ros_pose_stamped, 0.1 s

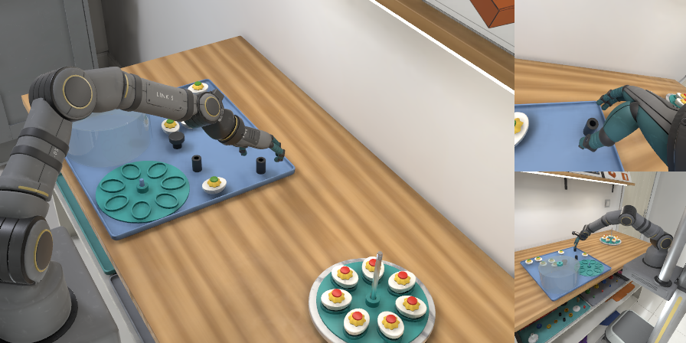R 627 219 58, 27 32 -91, 77 -64 0, 62, tips 12 2 105, 20 77 106, 6 76 106. Base. Camera 11 -833 1021, 38 67 -64, 87 -50 0
pose: {position: {x: 0.6272, y: 0.2194, z: 0.0583}, orientation: {x: -0.886, y: -0.412, z: -0.194, w: 0.090}}
gripper: {position: 0.0621}
thumb: {thumb_x: 0.0122, thumb_y: 0.0018, thumb_z: 0.1047}
index: {index_x: 0.0204, index_y: 0.0765, index_z: 0.1057}
middle: {middle_x: 0.0056, middle_y: 0.0765, middle_z: 0.1055}
base: {forward: 0.0000, left: 0.0000, turn_left: 0.000}

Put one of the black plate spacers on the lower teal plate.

pose: {position: {x: 0.6275, y: 0.2190, z: 0.0528}, orientation: {x: -0.886, y: -0.412, z: -0.194, w: 0.090}}
gripper: {position: 0.0593}
thumb: {thumb_x: 0.0122, thumb_y: 0.0038, thumb_z: 0.1047}
index: {index_x: 0.0204, index_y: 0.0755, index_z: 0.1057}
middle: {middle_x: 0.0056, middle_y: 0.0735, middle_z: 0.1055}
base: {forward: 0.0000, left: -0.0001, turn_left: 0.000}
